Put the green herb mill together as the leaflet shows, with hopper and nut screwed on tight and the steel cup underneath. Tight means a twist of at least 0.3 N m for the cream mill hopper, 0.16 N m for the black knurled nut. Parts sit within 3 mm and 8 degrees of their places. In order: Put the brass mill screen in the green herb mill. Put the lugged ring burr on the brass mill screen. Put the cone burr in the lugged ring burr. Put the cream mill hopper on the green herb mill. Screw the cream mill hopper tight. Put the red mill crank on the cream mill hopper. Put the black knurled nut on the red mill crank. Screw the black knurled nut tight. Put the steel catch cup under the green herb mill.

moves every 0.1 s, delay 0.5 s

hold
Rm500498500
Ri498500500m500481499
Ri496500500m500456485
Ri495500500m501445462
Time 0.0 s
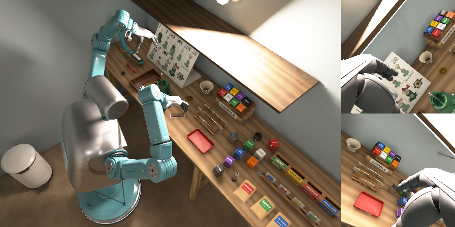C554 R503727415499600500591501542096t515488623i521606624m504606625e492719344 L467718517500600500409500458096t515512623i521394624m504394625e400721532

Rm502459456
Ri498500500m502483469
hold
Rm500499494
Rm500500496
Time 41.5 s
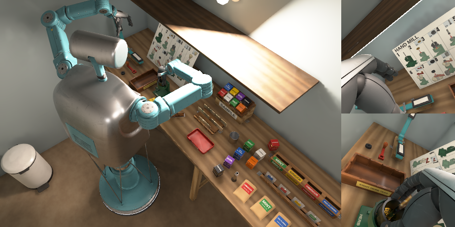C554 R484787523483598491467502594040t516516624i523570625m506572624e537717446 L431718560500600500445500417096t515512623i521394624m504394625e347688532

hold
R500499500500501500500
R500498500500503500500
R500498500500507500500
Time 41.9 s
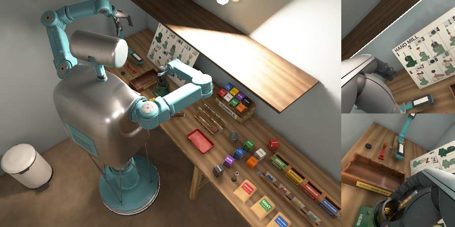C554 R484787523483598491467503594040t515517624i524571625m506572624e537717446 L431718560500600500445500417096t515512623i521394624m504394625e347688532

R500498499500510499500
R500499499500511499500
R501500500500511499500
R501500500500511499500
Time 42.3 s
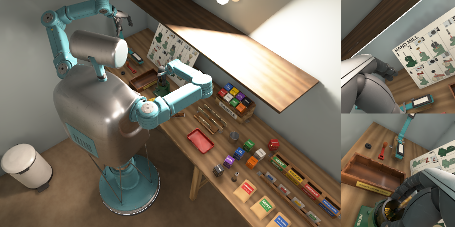C554 R485787523483598491469503595040t515517624i524571625m506572624e537717446 L432718560500600500445500417096t515512623i521394624m504394625e347688532

R500499500500509499500
R500500500500506500500
R499502500
R500504500
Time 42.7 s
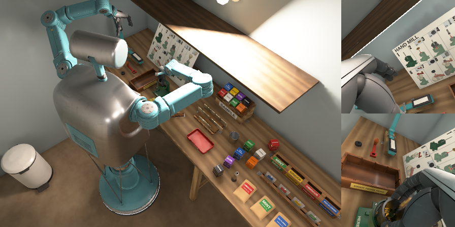C554 R485787523483598494484503599040t515517624i524571625m506572624e538716445 L431718560500600500445500417096t515512623i521394624m504394625e347688532

R500505500
R500505500
R500505500
R500504500
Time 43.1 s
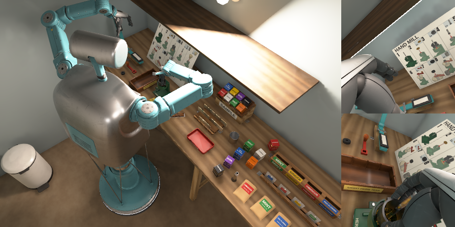C554 R485787523483598496493503600040t515517624i524571625m506572624e538717445 L431718560500600500445500417096t515512623i521394624m504394625e347688532

Re500498500
R500499500
hold
hold
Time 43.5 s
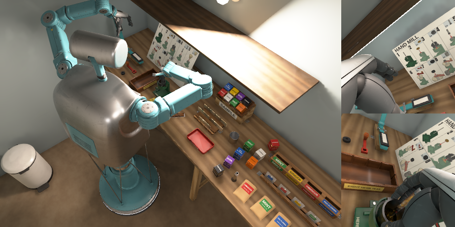C554 R485789523482598496493503600040t515517624i524571625m506572624e537718446 L431718560500600500445500417096t515512623i521394624m504394625e347688532

hold
hold
hold
R500500500500501500500t500508499i499497499m500496499
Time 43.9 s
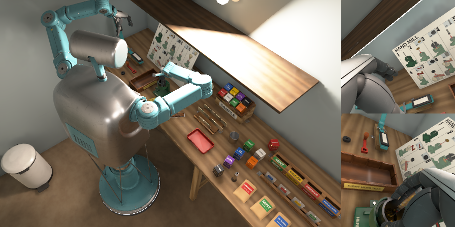C554 R485789523483598496493503600040t515517624i524571625m506572624e537717446 L432718560500600500445500417096t515512623i521394624m504394625e347688532

R500500500500503500500t500501500i500499500m500499500
Rt500499500i500501500m500501500
Rt500499500i500502500m500502500
R500497499500498500500t500499500i500503500m500503500
R500492499t500498500i500503500m500503500
R500480500500498500500t500495500i500509500m500507501
R501467500t500497500
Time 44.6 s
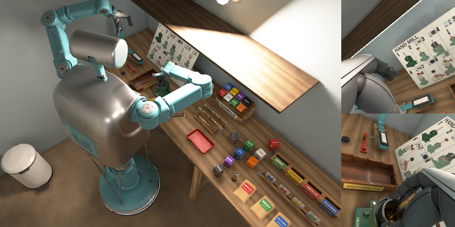C554 R485789523482598496496503600042t515515624i523571625m506572624e537718446 L431718560500600500445500417096t515512623i521394624m504394625e347688532

R504454499500502498500t500499500m500505501
R509447496500506496500
R520453489501511493500
R530466481501516491500e509473479
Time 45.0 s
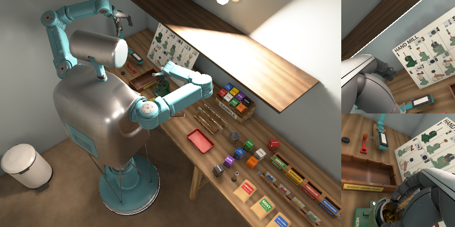C554 R485787523482598496494503600047t515513624i523575625m507576624e538715445 L432718560500600500445500417096t515512623i521394624m504394625e347688532

R534486470501516491500e512482473
R531502463500513492500
R521509468500509495500
R512510478499505497500
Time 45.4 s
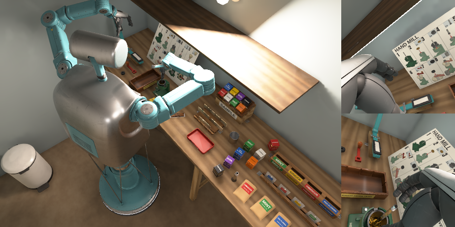C554 R488767522486599497499503600056t515511624i523582625m507582625e540704441 L431718560500600500445500417096t515512623i521394624m504394625e347688532

R505507489
hold
hold
hold
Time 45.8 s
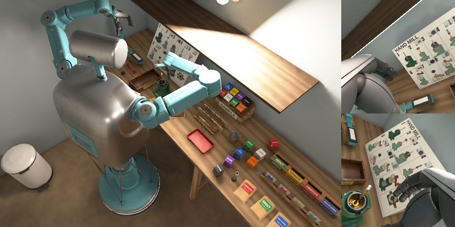C554 R501762509498600501520500598056t515511624i523582625m507582625e546700429 L432718560500600500445500417096t515512623i521394624m504394625e347688532

R499497500e501504500 L500497500e501503502
R499490500501500499500e502513497 L500491499e504507506
R500482500e502517495 L500483499e506506507
R501476500e500515495 L499476499e508502506
R500476499e498510496 L499475500e509500505
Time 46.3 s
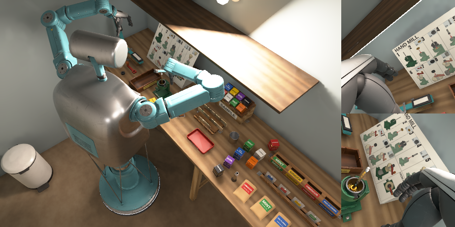C554 R503765505500600500523500597056t515511624i523582625m507582625e547700427 L431718560500600500445500417096t515512623i521394624m504394625e347688532

R500478500e496504497 L500478500e508496504
R500479501e495502498 L500479501e508494502
R500481501e494504498 L501481500e508495502
R500485500e493506498 L501485501e508497502
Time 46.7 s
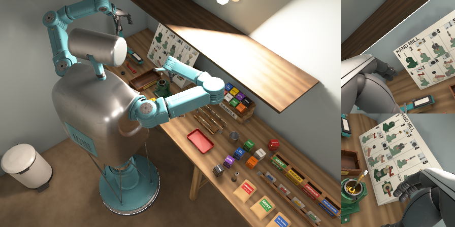C554 R503759505501600501523499597056t515511624i523582625m507582625e547706426 L431713560500600500445500417096t515512623i521394624m504394625e349690534

R501492500e493512498 L501492501e508503502
Re495513499 Le506507501
hold
R500499501500500500500
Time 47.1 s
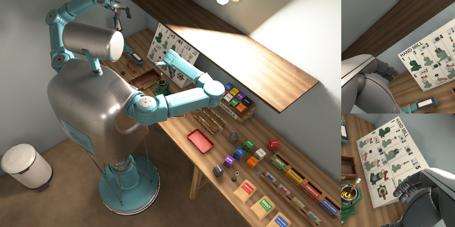C554 R503749505501600501523499597056t515511624i523582625m507582625e545708425 L431703560500600500445500417096t515512623i521394624m504394625e353688536

L500499500
R500499500
Re497510501
Re492525502
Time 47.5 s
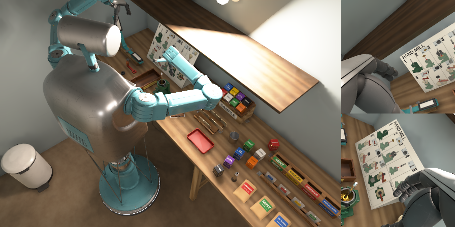C554 R503746505500600500523500597056t515511624i523582625m507582625e543712424 L431700560500600500445500417096t515512623i521394624m504394625e355689536

Re487534503
Re483536505
Re480536506
R500500500e477535507
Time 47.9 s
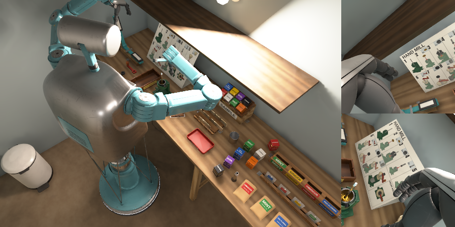C554 R503746505500600500523500597056t515511624i523582625m507582625e543713424 L431700560500600500445500417096t515512623i521394624m504394625e355689536

Re474534508
R501500500e471532508
Re468530509
Re474521508
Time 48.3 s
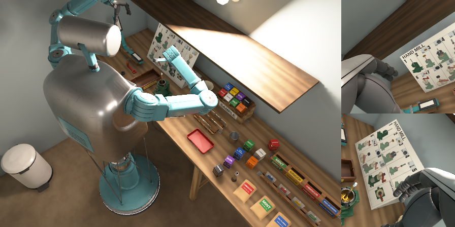C554 R503746505500600500523500597056t515511624i523582625m507582625e536728426 L431700560500600500445500417096t515512623i521394624m504394625e355689536

hold
R500500500500501499500
hold
R500500500500500500500
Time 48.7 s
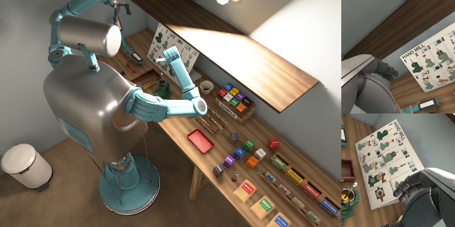C554 R504746505500600500522500597056t515511624i523582625m507582625e524742429 L431700560500600500445500417096t515512623i521394624m504394625e355689536

R500500500t500503500i500498500m500498500
R505502497500502500500t500506500i500495500m500495500
R511505493500505500500t500506500m500495500
R523510485500511500500t500505500i500495500m500495500
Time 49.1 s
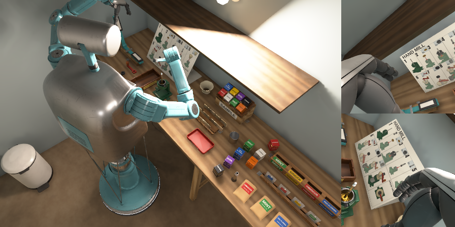C554 R503746505500600500523500597056t515511624i523582625m507582625e521744430 L431700560500600500445500417096t515512623i521394624m504394625e355689536

R534515476500516500500t500504500i500496500m500495500
R544519470500520500500t500504500i500496500m500496500
R549520467500523500500t500501500i501500500m500499500
R549520465500524500500t500505499i500497500m500497499
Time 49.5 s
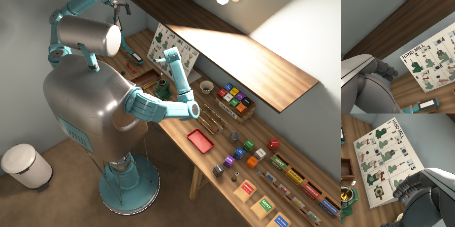C554 R506747504500600500526500596047t515516624i523578625m507578625e522745428 L431700560500600500445500417096t515512623i521394624m504394625e355689536

R548519463500524499500t500499500i500501500m500499500
R545514459499524499500t500505500i500497500m500497500
R541509454499524500500t500499500i500499500m500501500
R537504450500524500500i500499500m500501500
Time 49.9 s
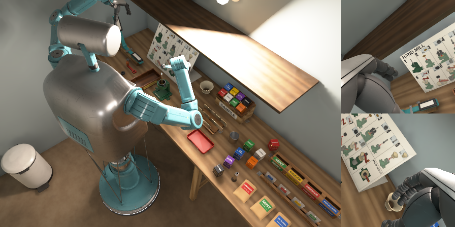C554 R523754492500600500552500585039t515520624i524574625m506573625e525748413 L431700560500600500445500417096t515512623i521394624m504394625e355689536

R534501447500524500500
R533500445499525500500
R533500445499524499500
R533500445499524499500
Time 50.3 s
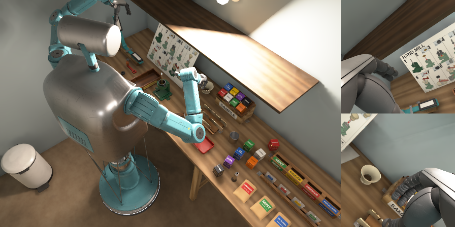C554 R542761474500600500579500562034t516523624i524572625m506571625e526749396 L431700560500600500445500417096t515512623i521394624m504394625e355689536

R533500444500524500500
R531503444500524500500
R527506443499524500500
R522511442499525500500
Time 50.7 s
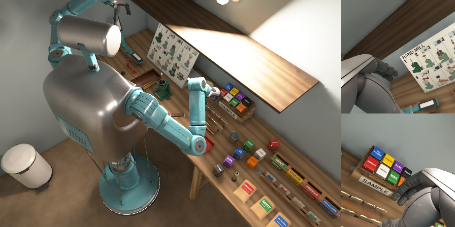C554 R557761451500600500595500530036t515521624i524572625m506572625e525748380 L431700560500600500445500417096t515512623i521394624m504394625e355689536

R518516441499525500500
R516519440499524500500
R515520440500524500500e479504482
R514521440500524500500e481503485
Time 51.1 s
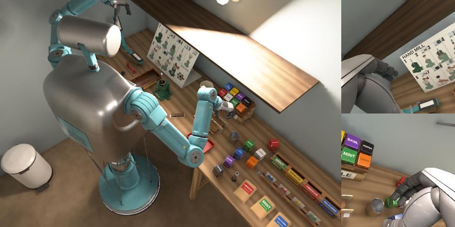C554 R570762427500600500600500495036t515521624i524572625m506572625e520747368 L431700560500600500445500417096t515512623i521394624m504394625e355689536

R514521440499524500500e483503490
R513521443499523500500e487503494
R511523448500521500500e490503497
R509524461500516500500
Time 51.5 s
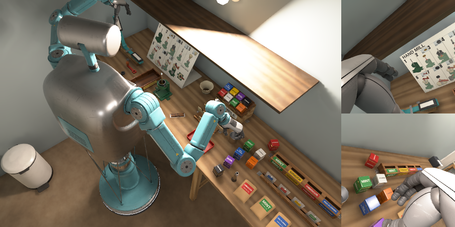C554 R577769402500600500592500460036t515521624i524572625m506572625e511749360 L431700560500600500445500417096t515512623i521394624m504394625e355689536

R506525475499510500500
R503521489499505500500
R500515497
R499508500
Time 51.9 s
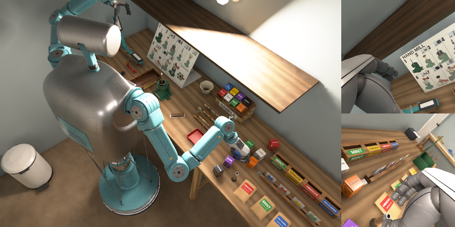C554 R583777378500600500574500432036t515521624i524572625m506572625e506750357 L431700560500600500445500417096t515512623i521394624m504394625e355689536

hold
R500501500
hold
hold
